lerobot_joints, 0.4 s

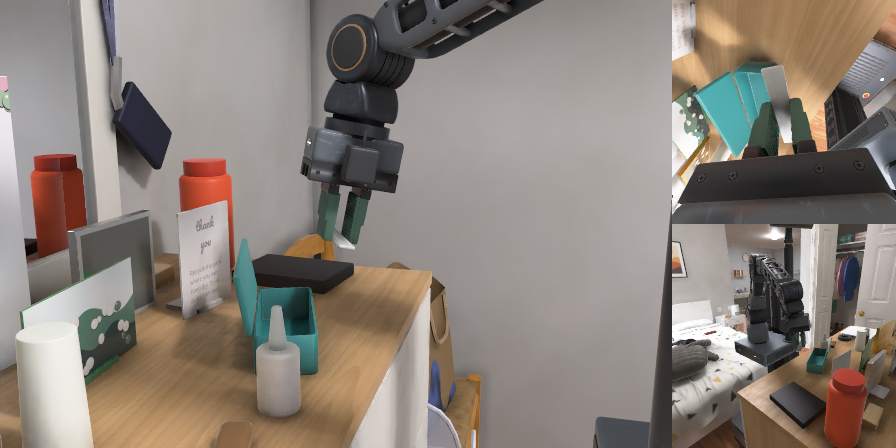R joints -66 22 92 10 60 33, 233 466 111, -9 17 -98, 47 -86 -19, 17. Torso joints 538. Camera -462 268 269, 94 27 -21, 28 -96 -1
{"j1.pos": -66.3, "j2.pos": 22.0, "j3.pos": 91.6, "j4.pos": 10.1, "j5.pos": 59.9, "j6.pos": 33.1, "grip.pos": 18, "t1.pos": 537.9}

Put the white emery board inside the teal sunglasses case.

{"j1.pos": -74.1, "j2.pos": 17.6, "j3.pos": 96.8, "j4.pos": 11.4, "j5.pos": 54.2, "j6.pos": 46.6, "grip.pos": 0, "t1.pos": 537.9}
